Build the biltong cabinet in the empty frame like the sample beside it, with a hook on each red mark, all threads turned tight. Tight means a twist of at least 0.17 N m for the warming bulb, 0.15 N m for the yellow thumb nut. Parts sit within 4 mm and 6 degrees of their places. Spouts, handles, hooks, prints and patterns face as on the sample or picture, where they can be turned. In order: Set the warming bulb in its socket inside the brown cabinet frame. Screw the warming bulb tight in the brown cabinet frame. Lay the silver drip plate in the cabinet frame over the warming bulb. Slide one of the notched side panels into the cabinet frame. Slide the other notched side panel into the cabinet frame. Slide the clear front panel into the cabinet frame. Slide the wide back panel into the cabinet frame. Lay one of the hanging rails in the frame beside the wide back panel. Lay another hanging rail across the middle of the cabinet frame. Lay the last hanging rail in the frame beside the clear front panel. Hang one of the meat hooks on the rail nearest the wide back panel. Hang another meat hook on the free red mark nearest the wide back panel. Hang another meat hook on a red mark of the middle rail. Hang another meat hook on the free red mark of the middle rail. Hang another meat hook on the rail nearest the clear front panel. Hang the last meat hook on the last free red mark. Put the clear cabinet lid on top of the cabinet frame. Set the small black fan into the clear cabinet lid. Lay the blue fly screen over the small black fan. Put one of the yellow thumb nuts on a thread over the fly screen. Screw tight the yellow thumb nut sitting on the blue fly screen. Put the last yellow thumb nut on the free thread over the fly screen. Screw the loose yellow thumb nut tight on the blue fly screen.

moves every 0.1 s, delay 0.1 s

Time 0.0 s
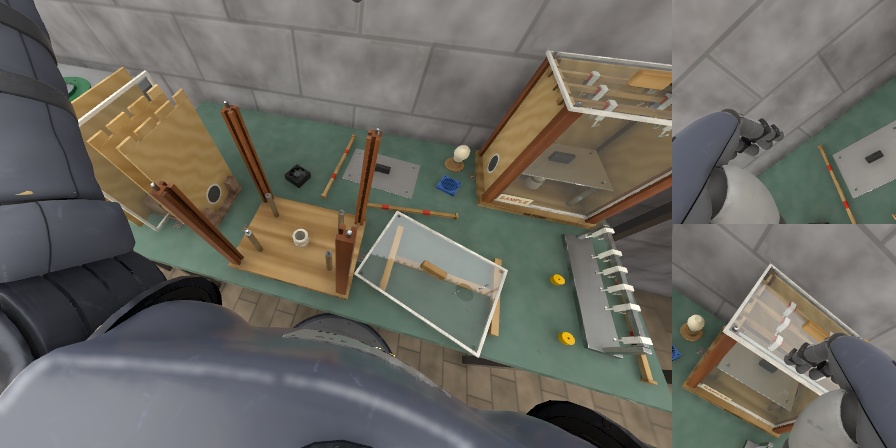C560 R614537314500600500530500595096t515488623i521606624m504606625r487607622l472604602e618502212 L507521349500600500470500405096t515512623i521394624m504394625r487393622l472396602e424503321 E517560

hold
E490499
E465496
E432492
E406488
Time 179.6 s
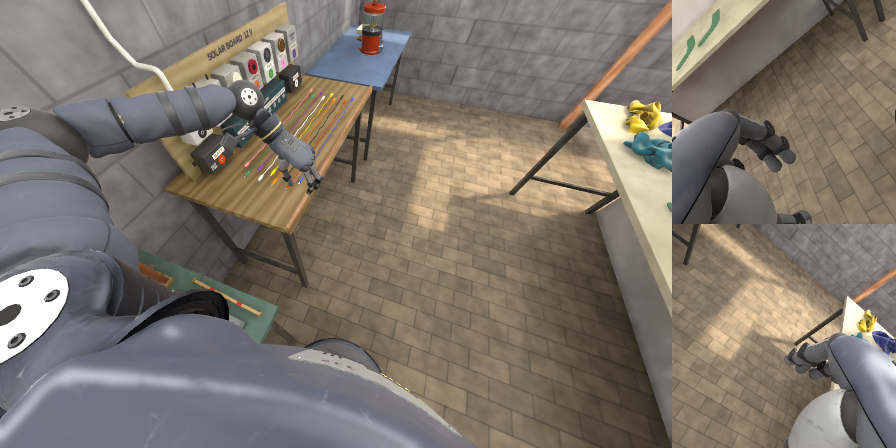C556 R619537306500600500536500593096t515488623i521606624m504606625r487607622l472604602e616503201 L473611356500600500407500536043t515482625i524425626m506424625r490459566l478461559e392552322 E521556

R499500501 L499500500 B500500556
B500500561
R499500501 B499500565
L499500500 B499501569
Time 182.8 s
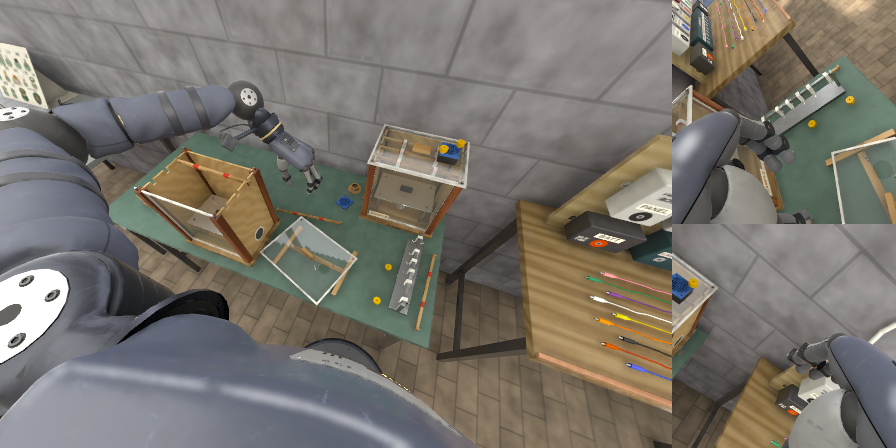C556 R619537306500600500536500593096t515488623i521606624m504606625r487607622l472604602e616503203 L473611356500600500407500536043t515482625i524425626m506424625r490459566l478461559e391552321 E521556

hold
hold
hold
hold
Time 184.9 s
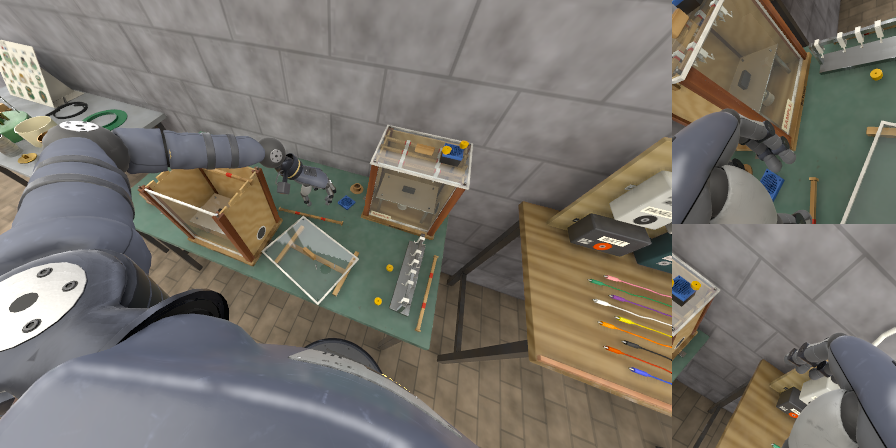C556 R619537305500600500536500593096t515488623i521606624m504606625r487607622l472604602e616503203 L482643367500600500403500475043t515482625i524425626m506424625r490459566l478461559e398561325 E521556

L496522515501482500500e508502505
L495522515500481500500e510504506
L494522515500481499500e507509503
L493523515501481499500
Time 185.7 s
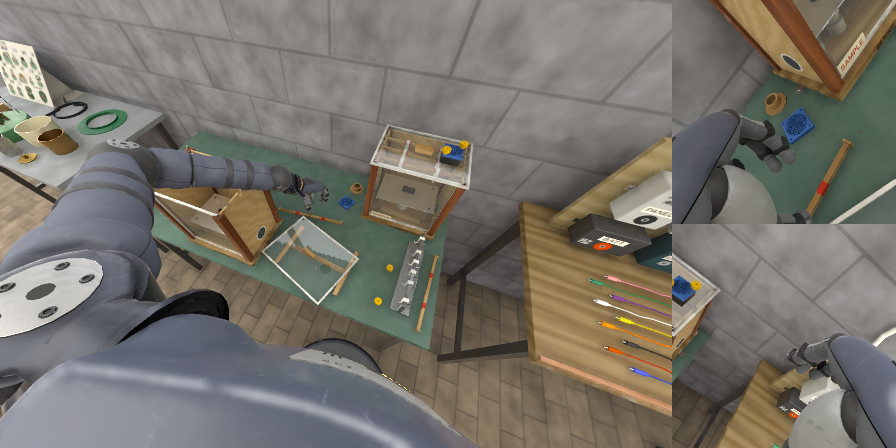C556 R619537305500600500536500593096t515488623i521606624m504606625r487607622l472604602e616503203 L479662380501600500430501428043t515482625i524425626m506424625r490459566l478461559e404571327 E521556

L497528517501481500500
L499530516501482500500
L500531517501482500500
L500532515500484500500
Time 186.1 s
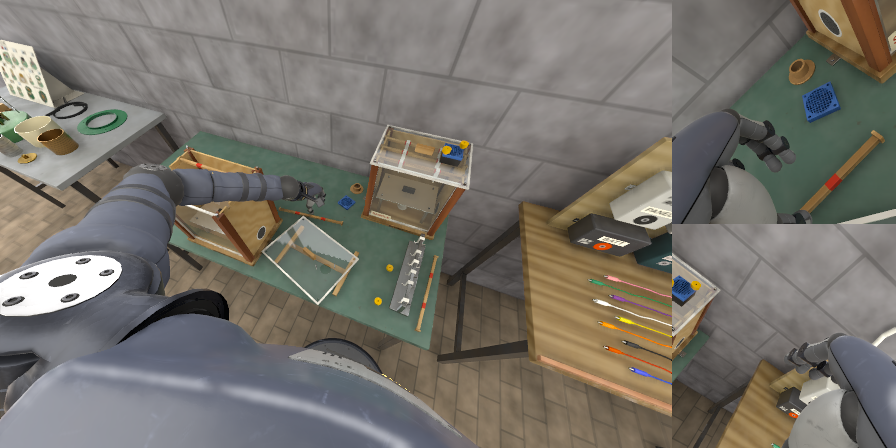C556 R619537305500600500536500593096t515488623i521606624m504606625r487607622l472604602e616503203 L477674387501600501452502412043t515482625i524425626m506424625r490459566l478461559e410584326 E521556

L500530511500487500500
L500523507501491501500e519516499
L500516504501494501500e514510499
L500508502
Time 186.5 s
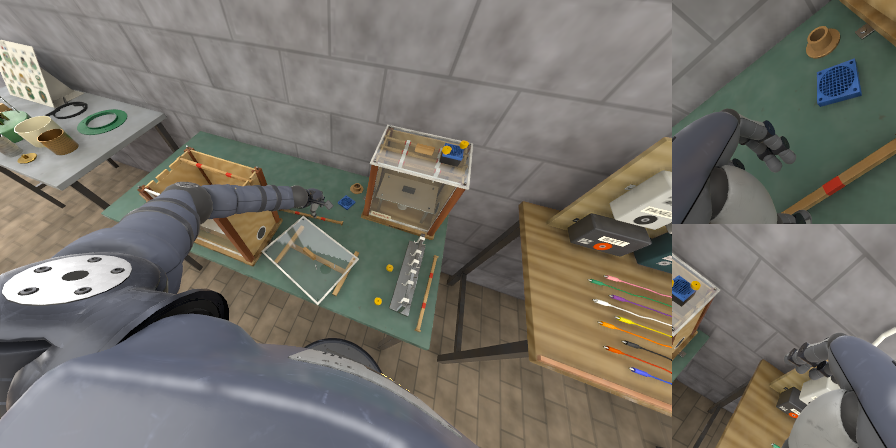C556 R619537305500600500536500593096t515488623i521606624m504606625r487607622l472604602e616503203 L477687392501600501470501404043t515482625i524425626m506424625r490459566l478461559e420593325 E521556

hold
L499500500
hold
hold
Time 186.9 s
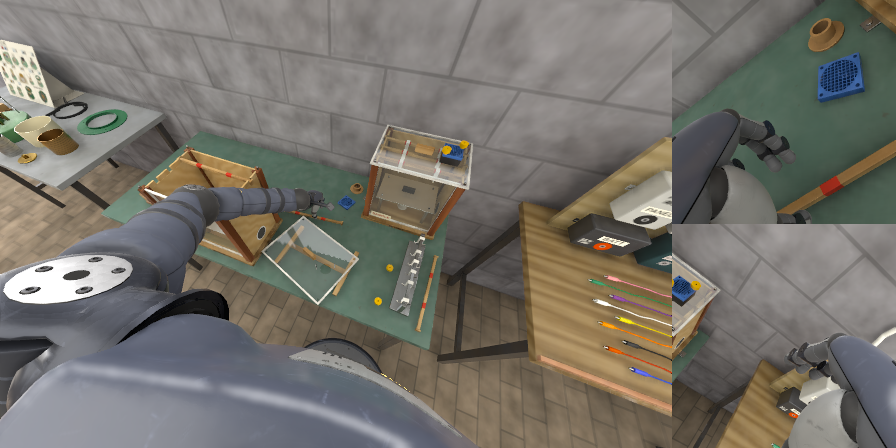C556 R619537305500600500536500593096t515488623i521606624m504606625r487607622l472604602e616503203 L477689393500600502473502404043t515482625i524425626m506424625r490459566l478461559e422595324 E521556

hold
L501507500t500493500i500506500m500504501
L501514500
L501518499t500493499i500506499m500505500
L500518499t500494500i500507500m500506500
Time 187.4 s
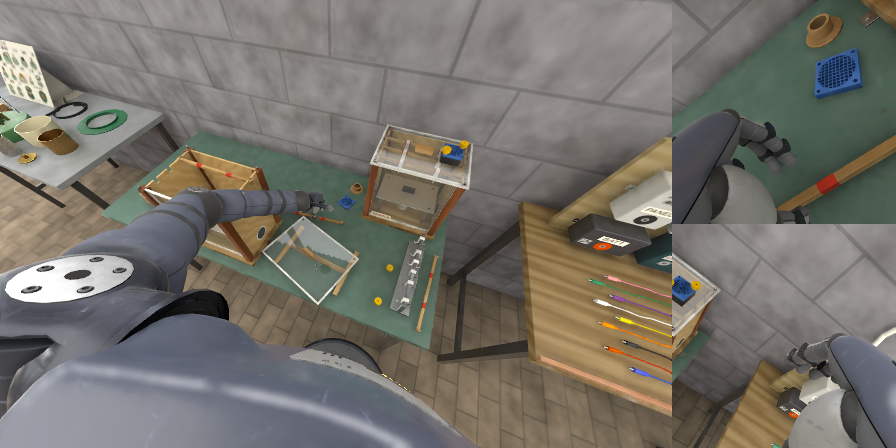C556 R619537305500600500536500593096t515488623i521606624m504606625r487607622l472604602e616503203 L477692393500600502473502404035t515478625i524429626m506427626r490459566l478461559e424596324 E521556

L500515499m500506500
L500511500t500496500i500505500m500506500
L500506500t500495500i500506500m500506500
Lt499495500i500506500m500506500
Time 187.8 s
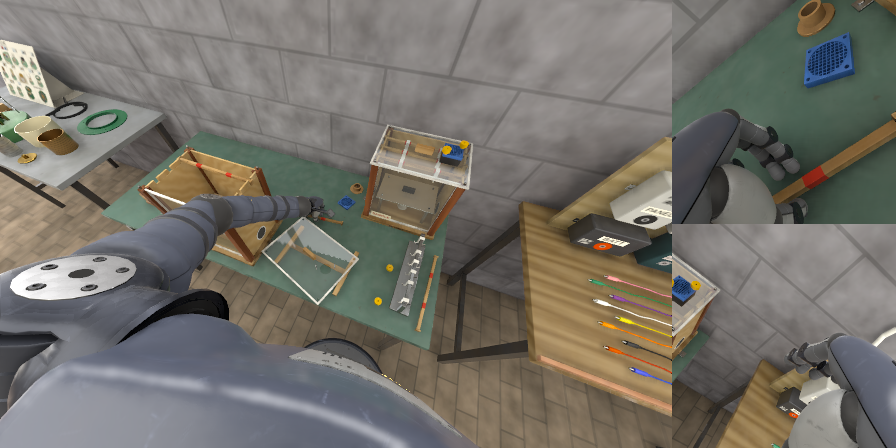C556 R619537305500600500536500593096t515488623i521606624m504606625r487607622l472604602e616503203 L477699393500600502473502404022t516472625i524436626m506434626r490459566l478461559e428600323 E521556

Lt500495500i500506500m500506500
Lt500494500i500507500m500506500
Lt500494500i500506500m500506500
Lt500493499i499506499m500506499
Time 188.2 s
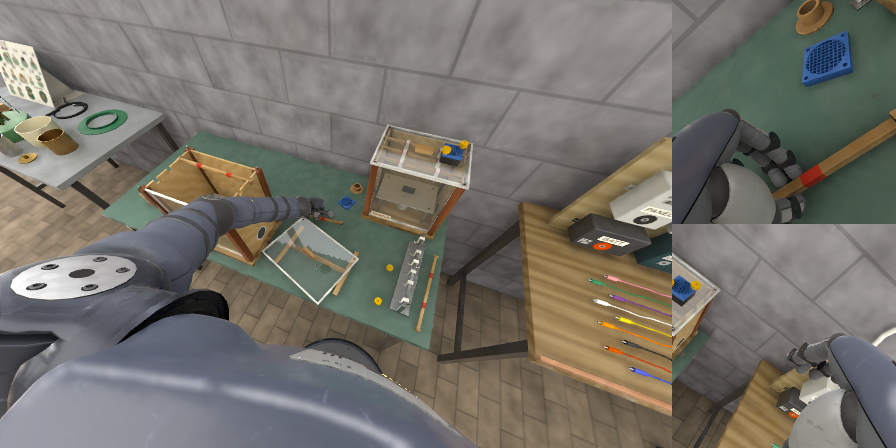C556 R619537305500600500536500593096t515488623i521606624m504606625r487607622l472604602e616503204 L477699393500600502473502404010t515467625i524443626m506441626r490459566l478461559e429600323 E521556

Lt500498499i499501499m500506499
Lt500492497i499505498m500502498
Lt501486496i498507498m499504498r500500498l501500498
Lt502479493i498510497m499506496r500500497
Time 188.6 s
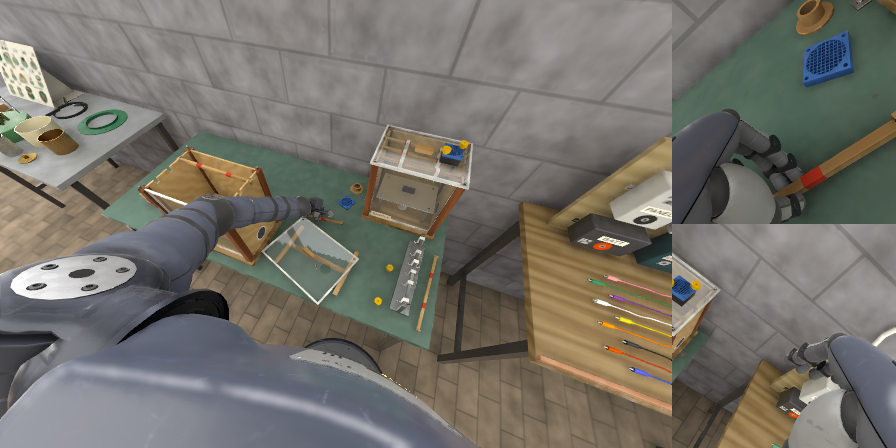C556 R619537305500600500536500593096t515488623i521606624m504606625r487607622l472604602e616503203 L477699393500600502473502404007t515467625i524445626m507446626r490459566l478461559e429600323 E521556

Lm499507496l501499497
Lr500500497
Lr500500497l500500498
Li497510496l500500498
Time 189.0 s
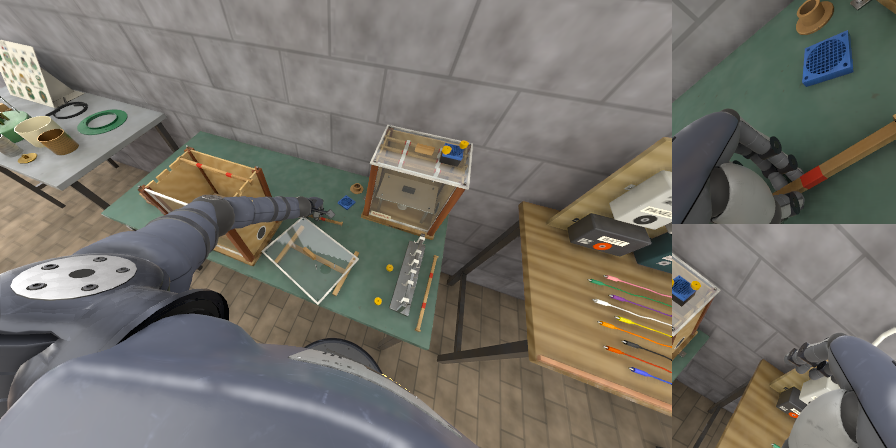C556 R619537305500600500536500593096t515488623i521606624m504606625r487607622l472604602e616503204 L477699393500600502473502404005t515465625i525446626m506445625r490459562l479460556e429600323 E521556

Lr500500497l500500498
Le499504496
Lr500499497l500499498e498510491
Le498513488
Le499514487
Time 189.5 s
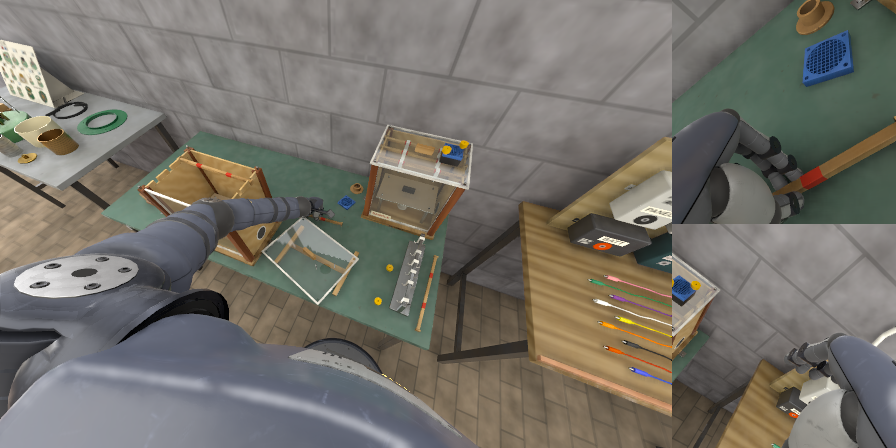C556 R619537305500600500536500593096t515488623i521606624m504606625r487607622l472604602e616503203 L477699393500600502473502404005t515465625i524446626m506445625r490459559l479460553e428602321 E521556

Lr500499498l500499498e501514487
Le502514487
Le503514487
Le504514486
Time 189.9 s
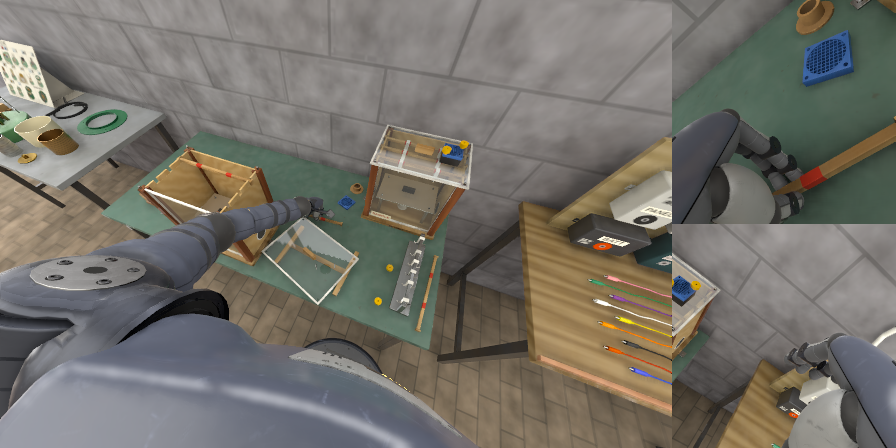C556 R619537305500600500536500593096t515488623i521606624m504606625r487607622l472604602e616503203 L477699393500600502473502404005t515465625i524446626m506445625r490458556l478458551e428608316 E521556

Le506514486
Le508513486
Le509513486
Le510512487
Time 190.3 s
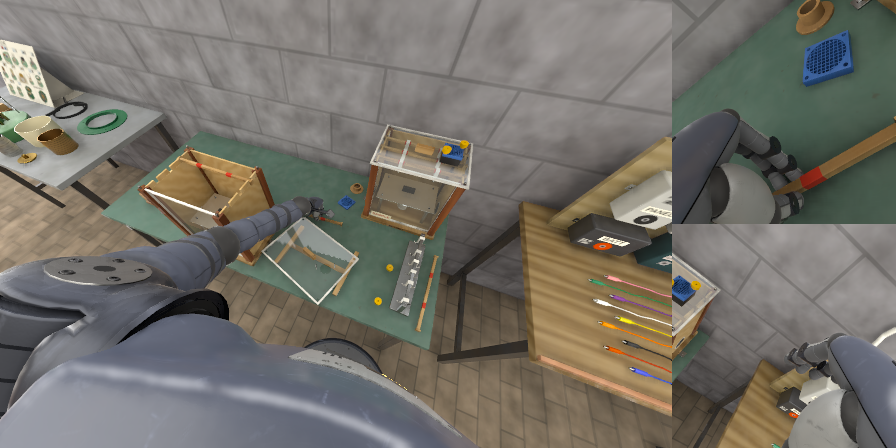C556 R619537305500600500536500593096t515488623i521606624m504606625r487607622l472604602e616503203 L477699393500600502473502404005t515465625i524446626m506445625r490458556l478458551e430614310 E521556

Le512512487
L500501500500500500500e514511487
Le515510488
Le516509489
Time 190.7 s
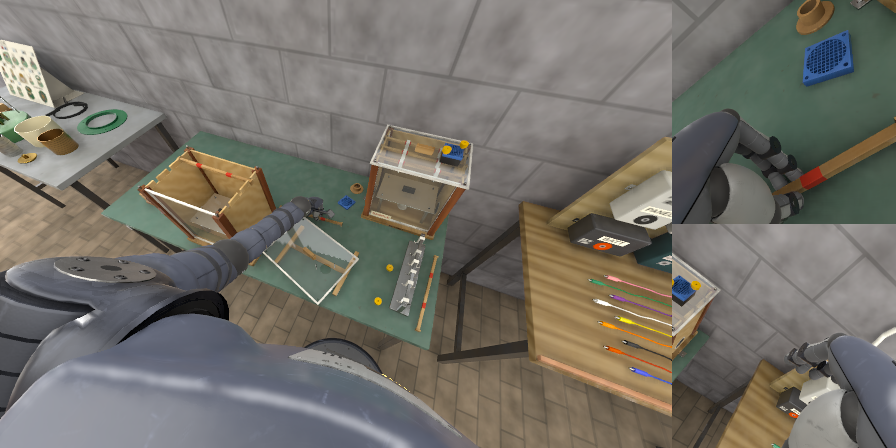C556 R619537305500600500536500593096t515488623i521606624m504606625r487607622l472604602e616503203 L477699393500600502473502404005t515465625i524446626m506445625r490458556l478458551e435619304 E521556

Le517508489
Le518507490
L500501499e516505492
L500501499500500500500e509503495
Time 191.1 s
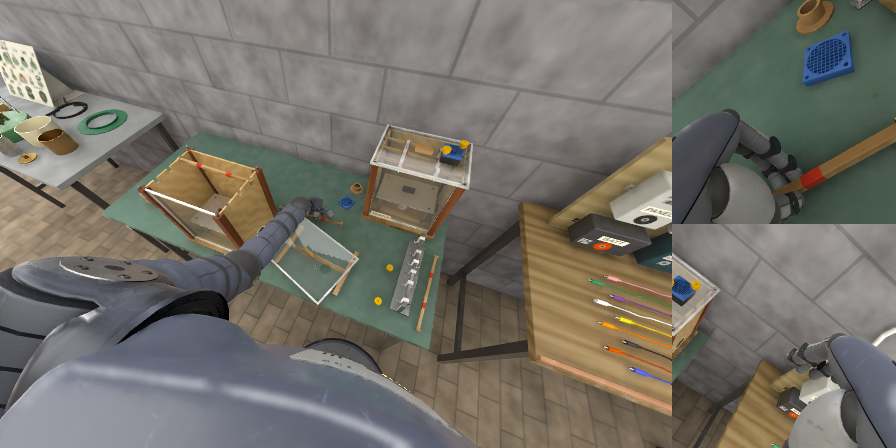C556 R619537305500600500536500593096t515488623i521606624m504606625r487607622l472604602e616503204 L477699393500600502473502404005t515465625i524446626m506445625r490458556l478458551e442622300 E521556

hold
hold
hold
L501493500
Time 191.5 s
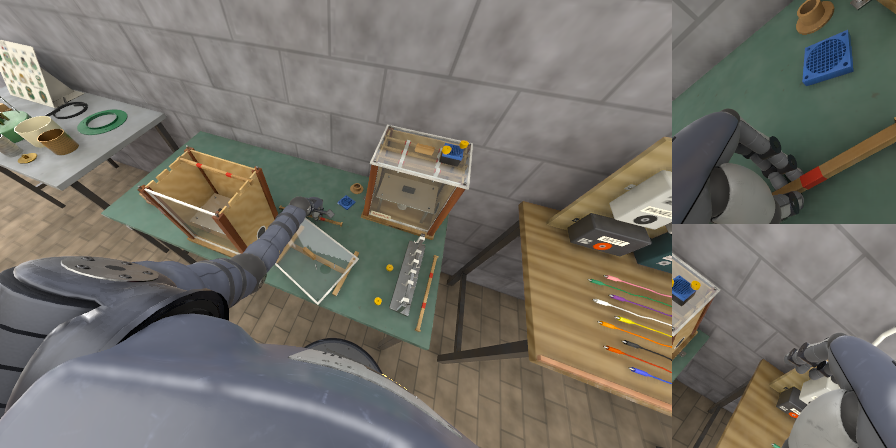C556 R619537305500600500536500593096t515488623i521606624m504606625r487607622l472604602e616503204 L477699393500600502473502404005t515465625i524446626m506445625r490458556l478458551e444623299 E521556

L501483500
L500469501
L499459501500501500500
L498451501
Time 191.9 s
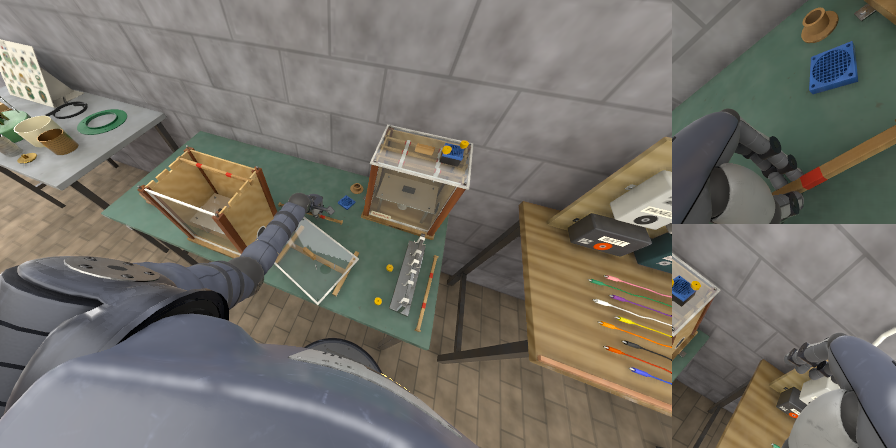C556 R619537305500600500536500593096t515488623i521606624m504606625r487607622l472604602e616503203 L477692392500600502473502404005t515465625i524446626m506445625r490458556l478458551e442624296 E521556

L497447501
L495446502500501500500
L492446503
L488447504
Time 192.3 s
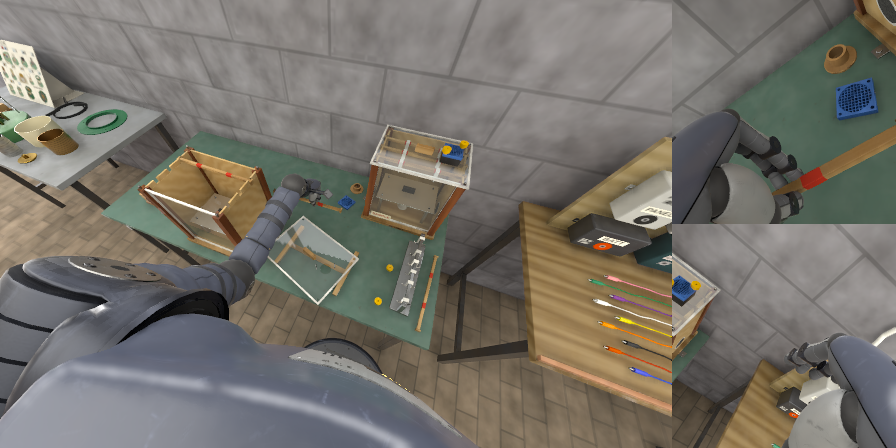C556 R619537305500600500536500593096t515488623i521606624m504606625r487607622l472604602e616503203 L476670393500600502472502404005t515465625i524446626m506445625r490458556l478458551e437624295 E521556

L483449505499501500500
L476452507
L470457508500501500500
L464462509500501500500
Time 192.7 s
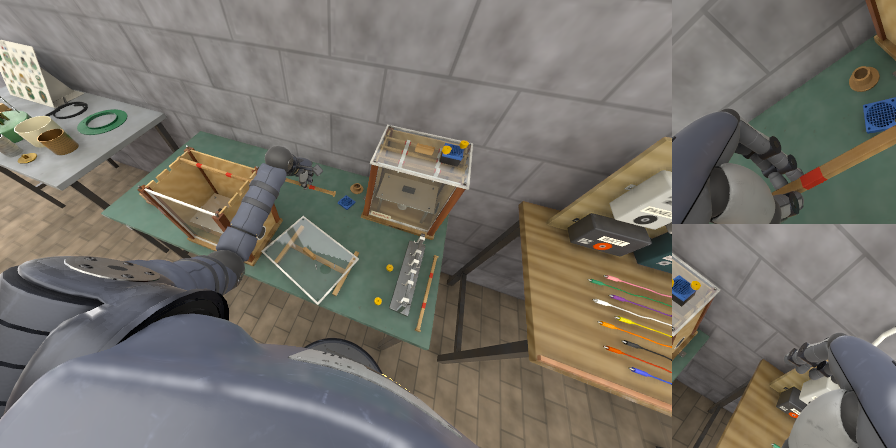C556 R619537305500600500536500593096t515488623i521606624m504606625r487607622l472604602e616503203 L469648395500600502471502404005t515465625i524446626m506445625r490458556l478458551e431621300 E521556

L459465510500501500500
L457466508500501500500
L458466505500502500500
L459465502
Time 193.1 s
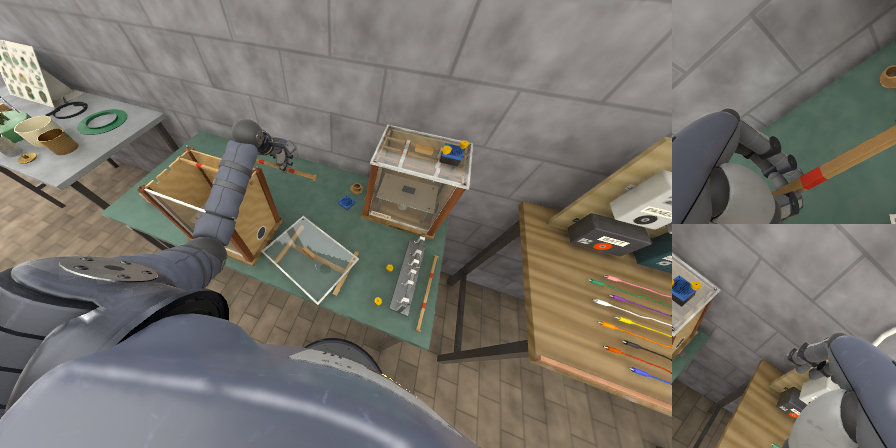C556 R619537305500600500536500593096t515488623i521606624m504606625r487607622l472604602e616503203 L452632399500600502469502405005t515465625i524446626m506445625r490458556l478458551e421615305 E521556

L459465498
L457472490499501500500
L454479482
L454488475500501500500
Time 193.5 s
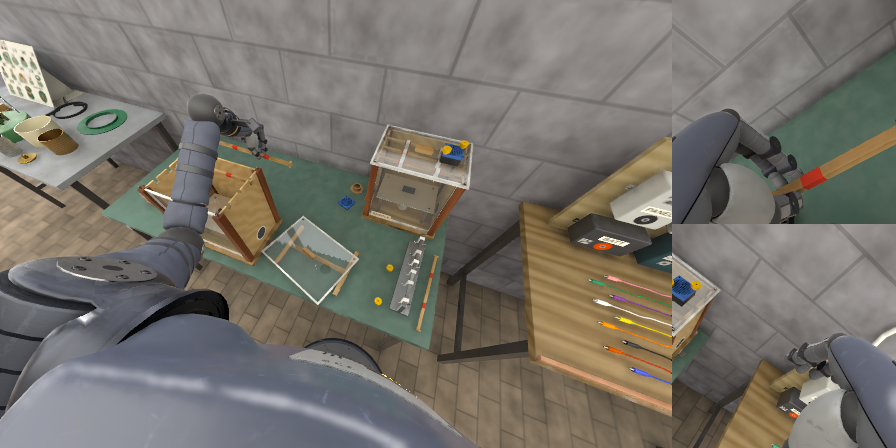C556 R619537305500600500536500593096t515488623i521606624m504606625r487607622l472604602e616503203 L434618398500600502467502405005t515465625i524446626m506445625r490458556l478458551e411608307 E521556

L455495470e477503473
L457501467e481506470
L459504467e483506469
L465508470499501500500
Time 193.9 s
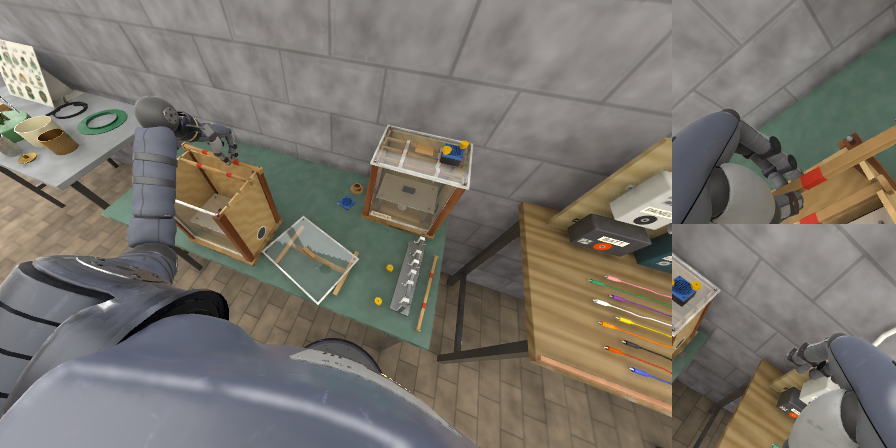C556 R619537305500600500536500593096t515488623i521606624m504606625r487607622l472604602e616503203 L414615386500600502466502406005t515465625i524446626m506445625r490458556l478458551e401609296 E521556

L471511476
L481513485
L491513493
L497508497
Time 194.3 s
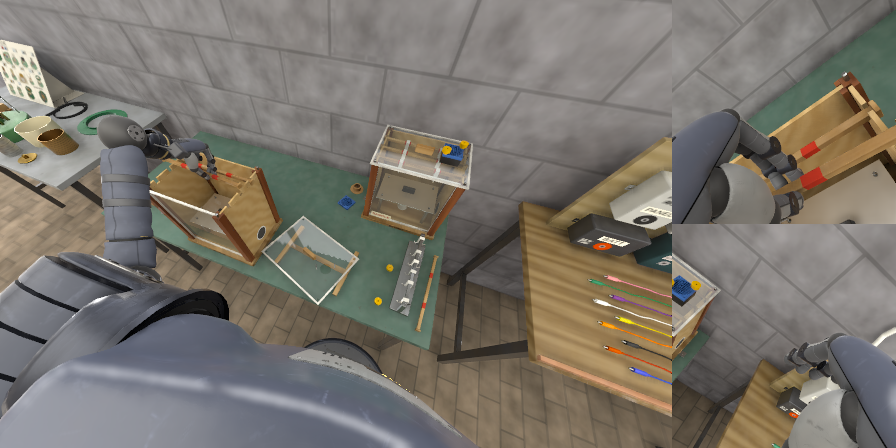C556 R619537305500600500536500593096t515488623i521606624m504606625r487607622l472604602e616503204 L402619375501600502466502406005t515465625i524446626m506445625r490458556l478458551e396611285 E521556

L500503499
hold
hold
hold
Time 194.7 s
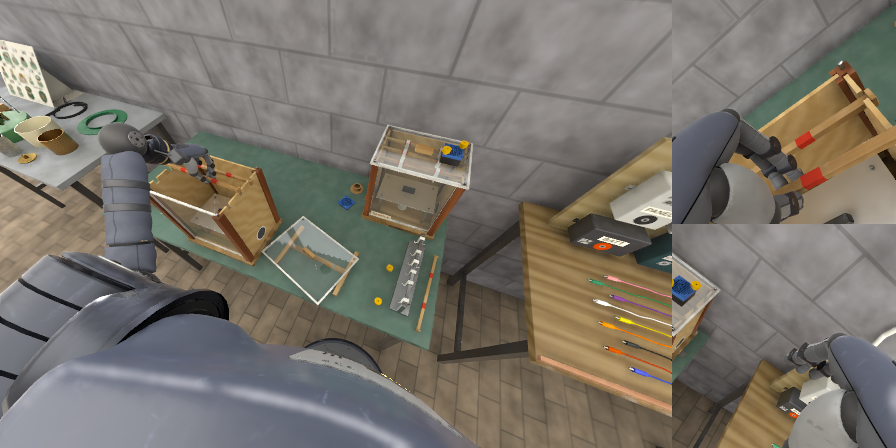C556 R619537305500600500536500593096t515488623i521606624m504606625r487607622l472604602e616503203 L401622374501600501466501406005t515465625i524446626m506445625r490458556l478458551e396612284 E521556

L499501500500498499500
L499503499499497499500
L499504499499498499500
L500504499
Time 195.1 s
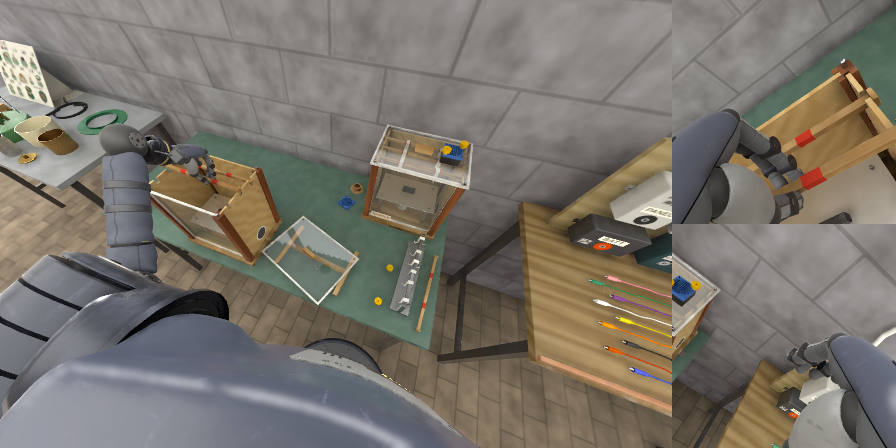C556 R619537305500600500536500593096t515488623i521606624m504606625r487607622l472604602e616503203 L401622374502600501468501405005t515465625i524446626m506445625r490458556l478458551e397613284 E521556

L500504500
L500504501
L501503502
L501503502t503482494i497511496m500507498r499499500
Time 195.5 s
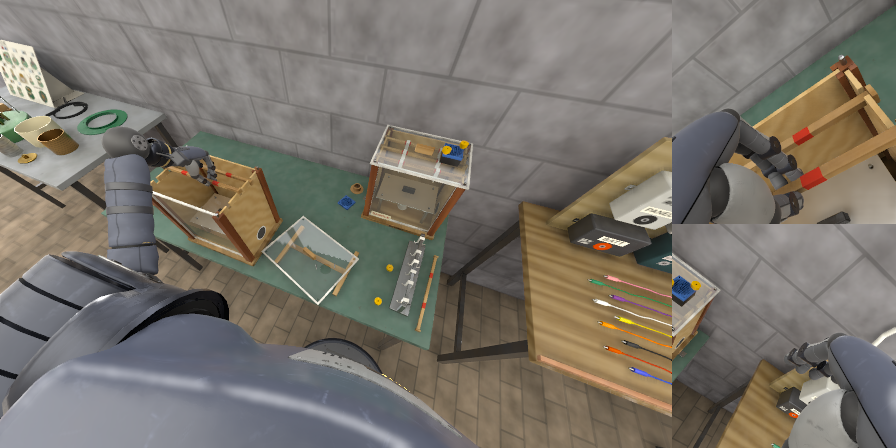C556 R619537305500600500536500593096t515488623i521606624m504606625r487607622l472604602e616503204 L401624375502600501468501405005t515465625i524446626m506445625r490458556l478458551e397613283 E521556

L501504502
L501505502
L500507501
L500510500
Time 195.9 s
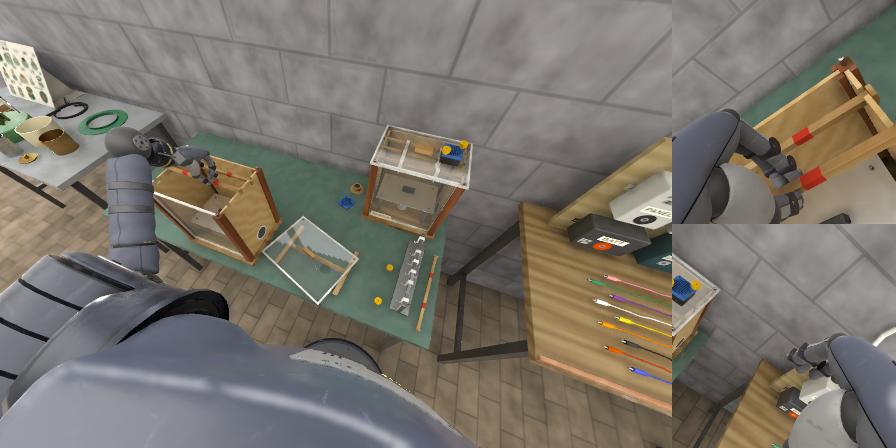C556 R619537305500600500536500593096t515488623i521606624m504606625r487607622l472604602e616503204 L401624375502600501468501405005t515465625i523446626m507445626r490457556l478458551e397613284 E521556

L500511500
L500512500
Lm499507496
Lt501489496i499507497m499504497
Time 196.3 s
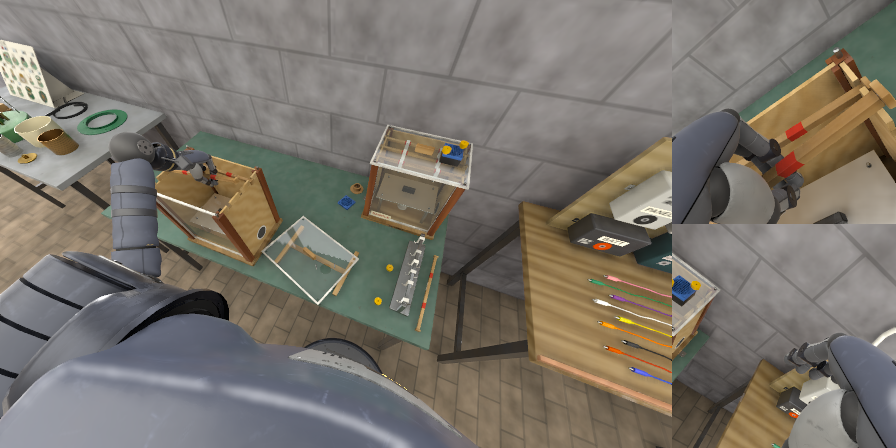C556 R619537305500600500536500593096t515488623i521606624m504606625r487607622l472604602e616503203 L401628375502600500468501405000t515458623i523450625m506449624r490457556l478458551e398614282 E521556

L500499499
hold
hold
L500502499
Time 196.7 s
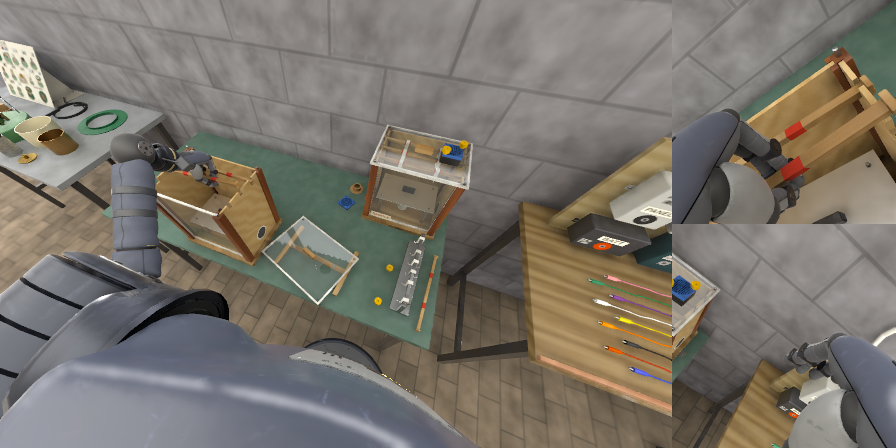C556 R619537305500600500536500593096t515488623i521606624m504606625r487607622l472604602e616503204 L401628375502600501468501405000t515457623i524450625m505450623r490457556l478458551e398614282 E521556

L500504499
L500505498
L500505498
L500505499
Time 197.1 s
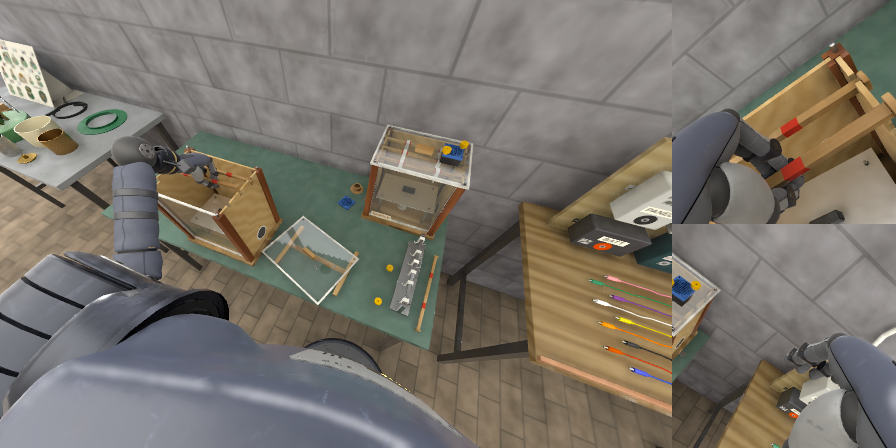C556 R619537305500600500536500593096t515488623i521606624m504606625r487607622l472604602e616503203 L401629374502600500468501405000t515457623i524450625m505450623r490457556l478458551e399615281 E521556

L500504500
hold
hold
hold
L502500500
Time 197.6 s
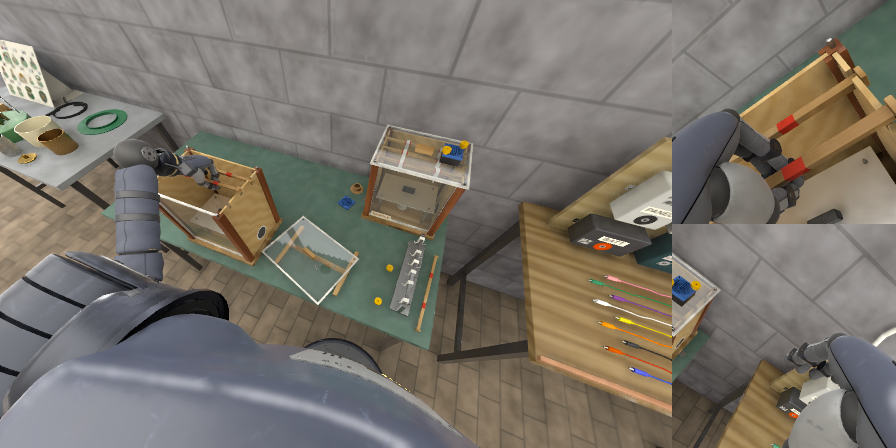C556 R619537305500600500536500593096t515488623i521606624m504606625r487607622l472604602e616503203 L401631374502600501468501405000t515457623i524450625m505450623r490457556l478458551e399615280 E521556

hold
L502501500
hold
L501502500
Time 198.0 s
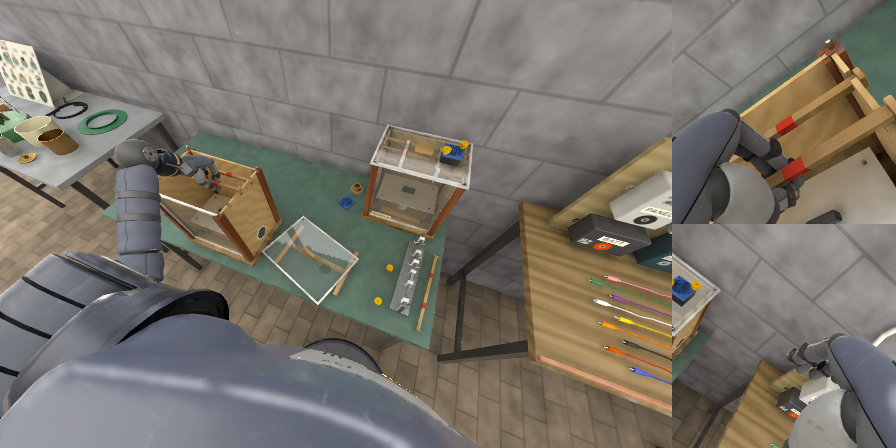C556 R619537305500600500536500593096t515488623i521606624m504606625r487607622l472604602e616503203 L402631374502600501468501405000t515457623i524450625m505450623r490457556l478458551e399616281 E521556

L500502500
L500503500
L500503500
L500504500
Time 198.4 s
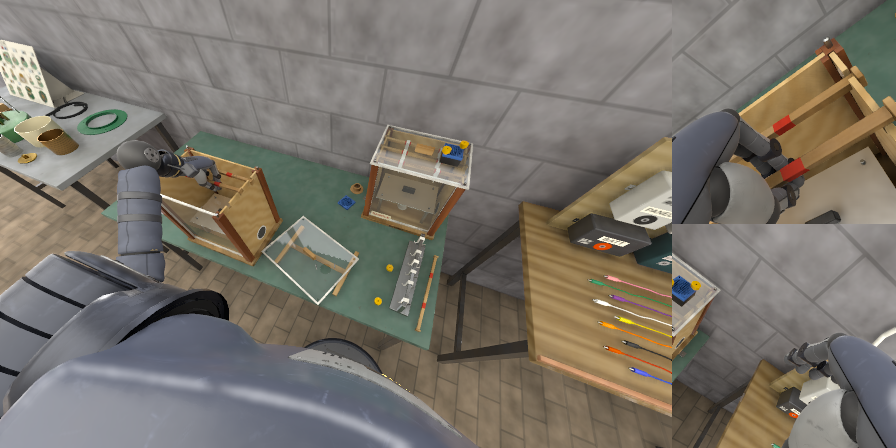C556 R619537305500600500536500593096t515488623i521606624m504606625r487607622l472604602e616503203 L402632374502600501468501405000t515457623i524450625m505450623r490457556l478458551e399616280 E521556

L500505500
L499505500
L499505500
hold
